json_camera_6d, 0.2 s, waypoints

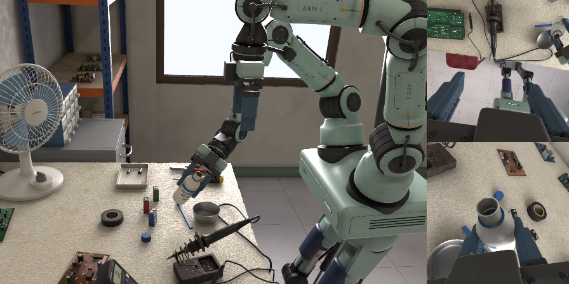R -71 128 1140, -60 73 -32, -77 -63 1, 43. L 63 -56 859, -5 91 40, -10 -41 91, 94. Camera 686, 5 -91 -40
{"right": {"position": [-0.071, 0.128, 1.140], "rotation": [0.196, -0.254, -0.947, -0.774, -0.633, 0.009], "gripper": 0.043}, "left": {"position": [0.063, -0.056, 0.859], "rotation": [-0.994, -0.006, -0.113, -0.101, -0.405, 0.909], "gripper": 0.094}}

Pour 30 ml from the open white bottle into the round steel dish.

{"right": {"position": [-0.074, 0.122, 1.175], "rotation": [0.418, -0.059, -0.906, -0.676, -0.686, -0.268], "gripper": 0.033}, "left": {"position": [0.063, -0.056, 0.858], "rotation": [-0.994, -0.006, -0.113, -0.101, -0.405, 0.909], "gripper": 0.094}}
